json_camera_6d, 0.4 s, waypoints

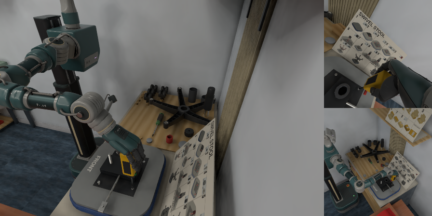R -108 169 597, -3 84 54, 97 15 -19, 36, tips 17 21 124, 21 72 125, 4 72 125, -13 71 121, -28 87 110. Base. Camera 1429, 2 -82 -57
{"arm": {"position": [-0.108, 0.169, 0.597], "rotation": [0.246, -0.518, 0.819, 0.969, 0.154, -0.194], "gripper": 0.036, "thumb": [0.017, 0.021, 0.124], "index": [0.021, 0.072, 0.125], "middle": [0.004, 0.072, 0.125], "ring": [-0.013, 0.071, 0.121], "little": [-0.028, 0.087, 0.110]}, "base": [0.000, 0.000, 0.000]}

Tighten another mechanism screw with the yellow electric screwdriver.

{"arm": {"position": [-0.109, 0.171, 0.597], "rotation": [0.252, -0.516, 0.819, 0.967, 0.161, -0.196], "gripper": 0.021, "thumb": [0.024, 0.060, 0.109], "index": [0.020, 0.052, 0.120], "middle": [0.005, 0.061, 0.122], "ring": [-0.012, 0.065, 0.120], "little": [-0.028, 0.088, 0.110]}, "base": [0.000, 0.000, 0.000]}
